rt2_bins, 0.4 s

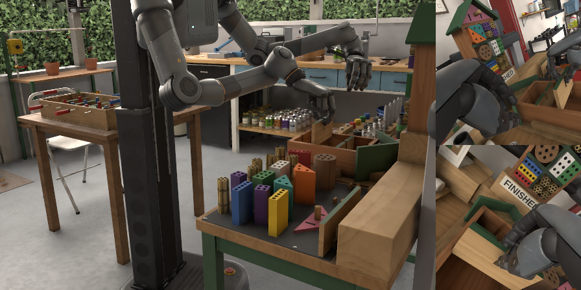R 514 -7 140, 17 -4 -98, 96 -22 18, 3, tips 17 38 123, 24 57 125, 6 57 124, -13 40 60. L 570 204 211, -7 -53 -85, -52 74 -42, 10, tips 17 -34 123, 25 -60 124, 6 -60 125, -14 -60 121. Base. Camera 702 -1224 441, -38 88 -29, 92 39 -3

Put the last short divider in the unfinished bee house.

0 128 128 90 126 128 128 254 128 128 128 128 128 128 128 128 128 128 128 128 128 128 128 128 128 128 230 128 128 128 128 128 128 128 128 128 128 128 128 128 128 128
